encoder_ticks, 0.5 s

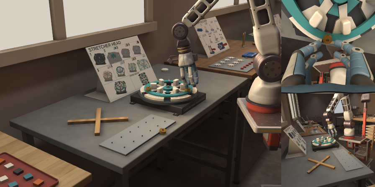R joints 5 11 127 4 55 100, 639 -19 114, -22 7 -97, -30 -95 0, 33, tips 18 -25 147, 18 24 147, -18 24 147, -18 -24 146. Torso joints 373. Base. Camera 771 1427 584, 7 -94 -34, -100 -7 -2
2109,2172,3496,2090,2673,3180,33,18,-25,147,18,24,147,-18,24,147,-18,-24,146,373,0,0,2048

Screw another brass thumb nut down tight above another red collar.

2032,2157,3519,1905,2634,2648,32,18,-25,147,18,24,147,-18,23,147,-18,-24,146,373,0,0,2048
